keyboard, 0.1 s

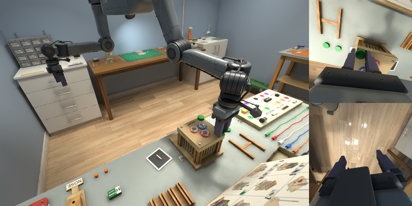R -650 392 912, 0 100 0, -76 0 65, 94. L 243 427 434, 0 100 0, -82 0 -57, 31. Base. Camera 565, -3 54 84, 100 5 0

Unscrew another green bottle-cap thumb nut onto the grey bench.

L> x12
